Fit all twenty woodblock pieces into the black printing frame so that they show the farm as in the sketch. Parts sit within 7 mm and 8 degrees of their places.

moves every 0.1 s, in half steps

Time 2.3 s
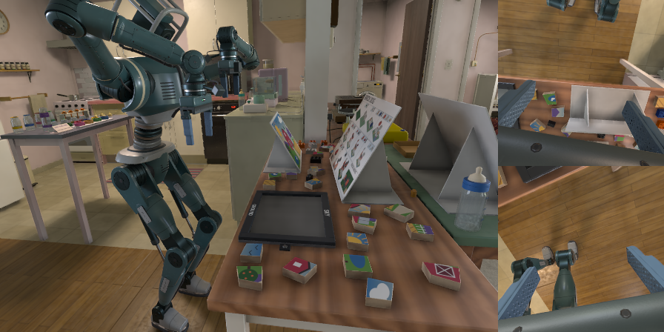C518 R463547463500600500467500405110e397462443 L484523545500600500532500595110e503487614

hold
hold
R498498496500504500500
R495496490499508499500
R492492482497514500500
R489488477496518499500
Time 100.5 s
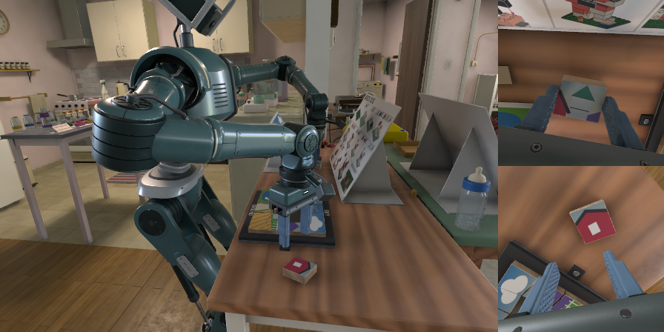C518 R522587384497600501426499433057e461517345 L558584502500600502464501407057e539499570

R503510449497472497500 L463500382499490499500
R502512456497476497500 L460500382500490500500e535502392
R502514467499480499500 L459500381500490500500
R501516477499484499500 L460498382500490500500
R501514487499490499500 L458500385500492500500
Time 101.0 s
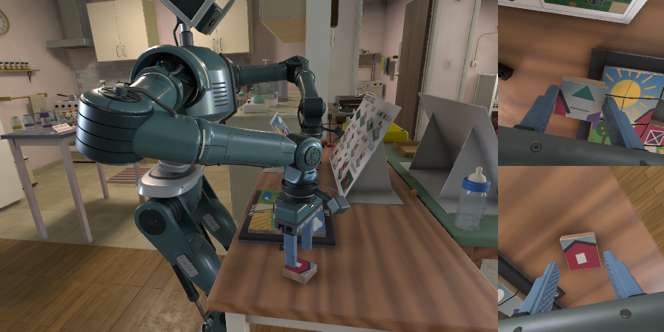C518 R522591375499600500441499419057e458514344 L548584470500600502473502404057e547501541

R501508496 L456500384497492500500
R500504500 L456500384499490499500
L456500384500490500500
L456502384500492500500
L458504388499492499500
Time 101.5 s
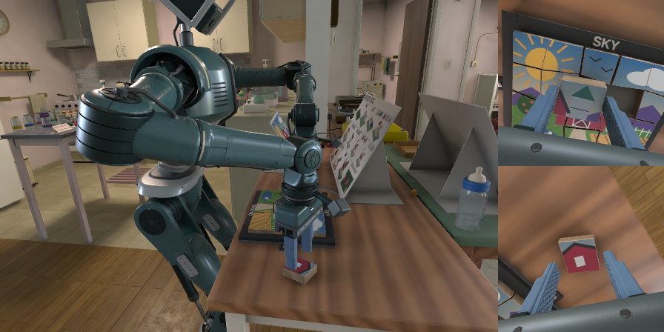C518 R522592375499600499441499419057e458514344 L537584441500600502480502402057e544506511

L463512403499492499500
L473522428499494501500
L485520457499496501500
L495512485
L501506499499500499500
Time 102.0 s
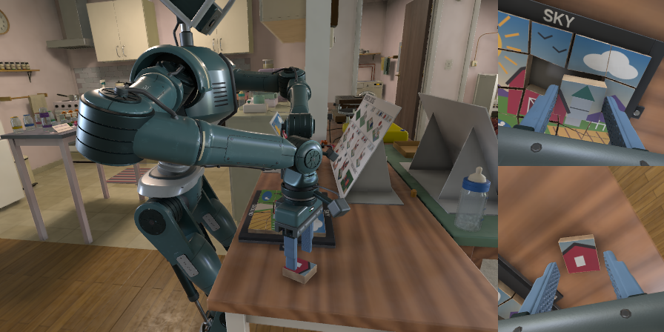C518 R522592375499600499441499419057e458514344 L531588424500600502485501401057e536511495

hold
hold
hold
R500514500 L503504500
R501526499 L504508498
R501526499 L503516497
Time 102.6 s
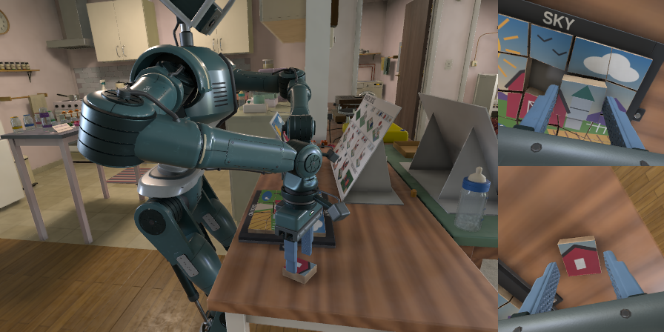C518 R522594375499600499441499419057e458515344 L532589424500600501485501401057e536512495

R500518500 L501522499
L499518499
L499512499
R500500500 L499510499
L500508500
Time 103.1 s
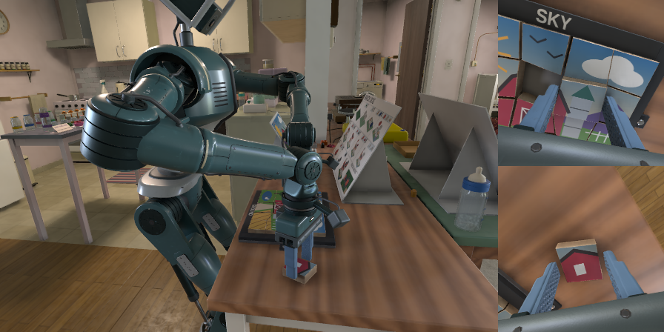C518 R522597375499600499441499419057e459516344 L532594424500600501485501401057e535514494

hold
hold
hold
R500500500500500500486 L500500500500500500507
hold
hold
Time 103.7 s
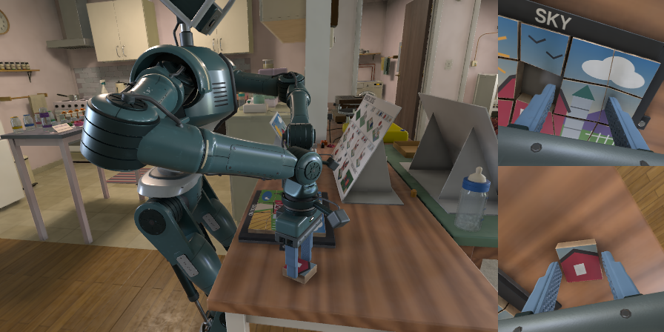C518 R522597375499600499441499419047e459516344 L532594424500600501485501401064e535515494

hold
R500484500 L500490500
R500456500 L500474500
R504440525500494500500 L503460524
R511442569500484500500 L509456565
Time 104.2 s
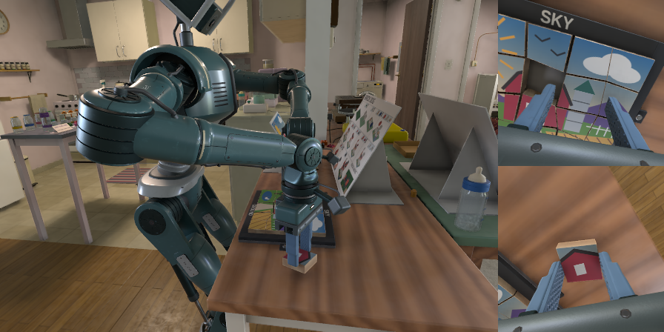C518 R522589376499600499442499418046e458514344 L532589426500600501485501401064e537511496

R516460608500478500500 L517464601
R520482622499478501500 L518482621
R522496629500478500500e601556531 L517496628500500500500e534468618
R520500631500476500500 L518500631
R520500628500476500500 L517500628
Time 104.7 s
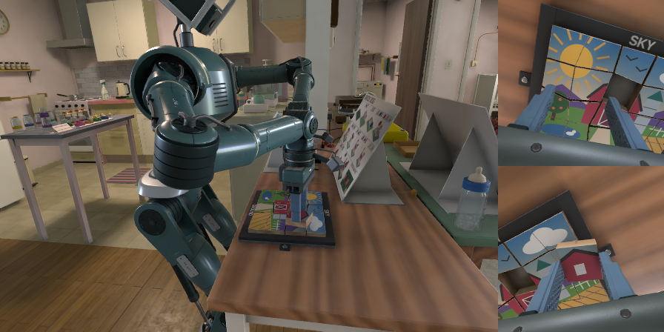C518 R528584409500600499461499408046e481527351 L536584457501600500485500401064e547502525

R520504628501478501500 L517502628
R518512612501480499500 L517504617500500500500
R514522590501482499500 L514506598
R509522556500488500500 L509504565e488492562
R503514524 L504502528501500501500e494492524
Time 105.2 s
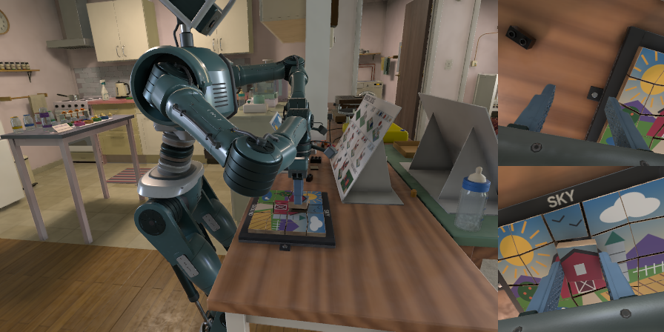C518 R532587434500600499476499403046e502538367 L539585483500600500485500401064e545499552

R502506504
hold
hold
hold
R500504500
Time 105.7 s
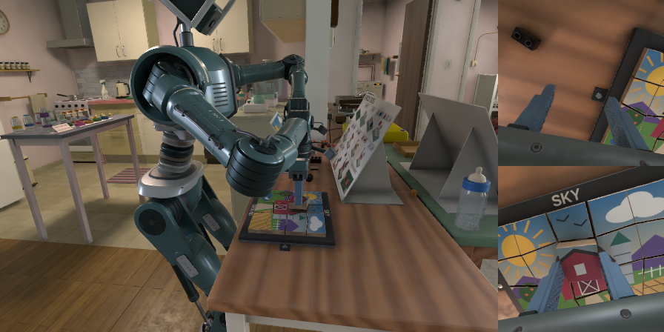C518 R532588436500600499477499403046e502538368 L540585485500600500485500401064e545499553

R499510501501498501500
R499518501
R499522499500500500500
R499520499
R500514500
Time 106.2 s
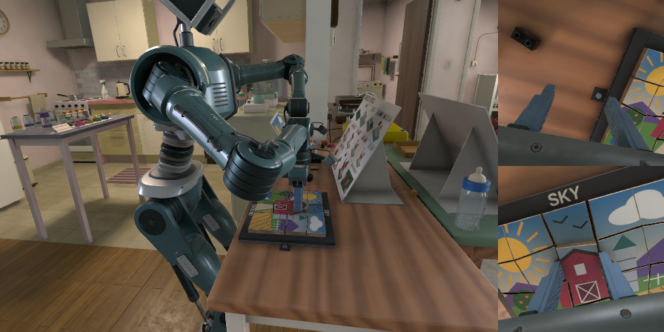C518 R532593436499600499478499402046e501540368 L540585485500600500485500401064e545499553

R500508500
R500506500
R500504500
hold
hold
R500500500500500500540 L500494500500500500540
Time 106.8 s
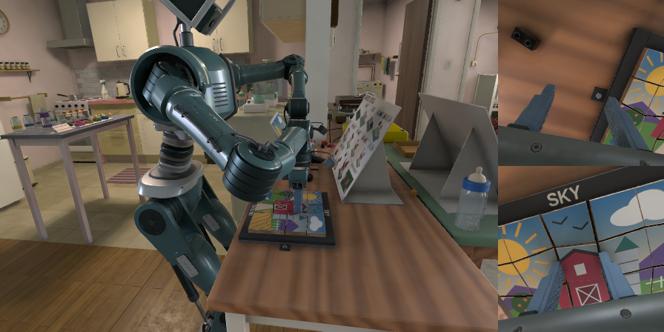C518 R532594436499600499478499402046e501540368 L540585485500600500485500401064e545499553

R500498500500500500540 L500488500500500500540
R500498500500500500540 L500486500500500500540
R500496500500500500540 L499486501500500500532
R500484500500500500540 L500486500
R498466493500500500538 L500486500
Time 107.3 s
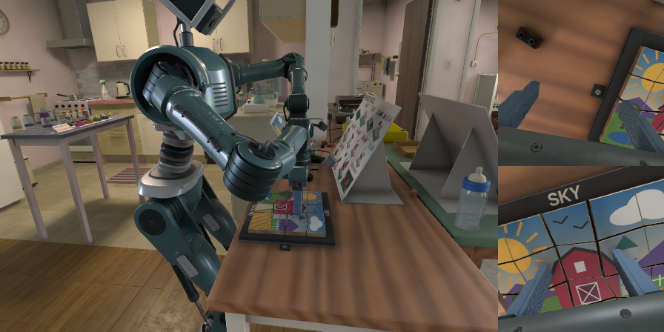C518 R532594436499600499478499402077e501540368 L539582485500600500485500401100e545497553

R492446466500502500500 L500486500
R488436436500504500500 L500486500
R482450406500504500500 L500486500
R478470389500504500500 L500486500
R476482382500504500500 L500486500
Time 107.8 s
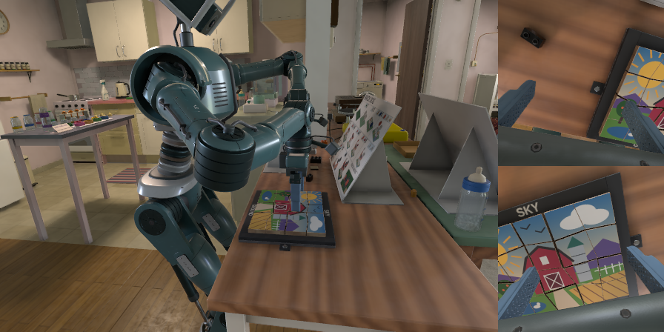C518 R528580417500600499475499403110e487529354 L540578485500600500485500401110e544495554

R476488382500504500500 L500488500
R476488380500506500500 L500492500
R477488378
R479488379500504500500
R479490385500504500500
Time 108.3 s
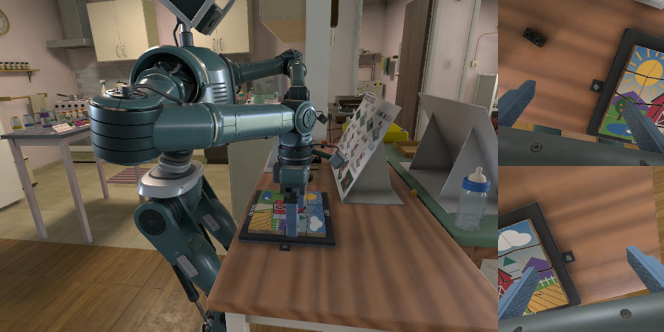C518 R523577387500600500472500404110e459513344 L540576485500600500485500401110e544494555

R480492402500504500500
R486492423499504499500
R493496456
hold
R499500499
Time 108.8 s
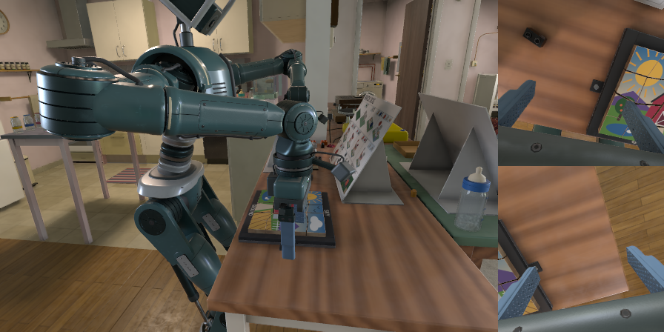C518 R519575368500600500469500405110e448506344 L540576485500600500485500401110e544494555

hold
hold
hold
hold
hold
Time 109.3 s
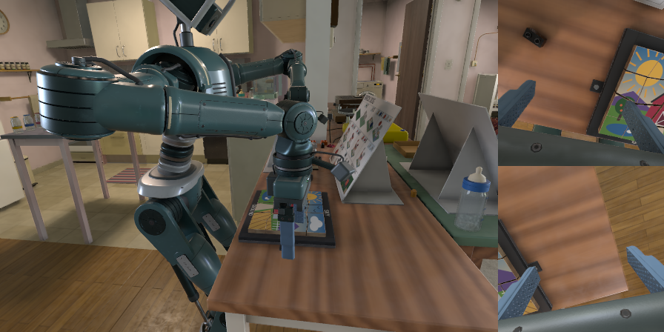C518 R518575368500600500469500405110e448506344 L540576485500600500485500401110e544494555

hold
hold
hold
hold
hold
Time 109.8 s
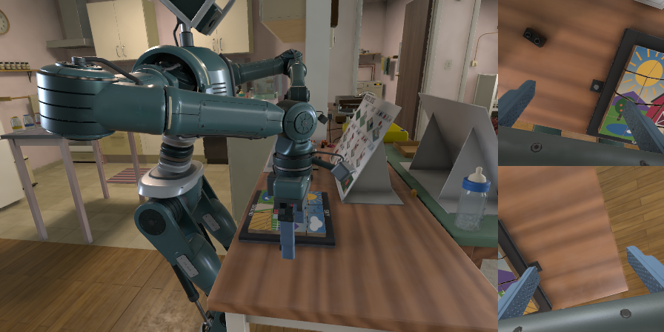C518 R518575368500600500469500405110e448506344 L540576485500600500485500401110e544494555

done
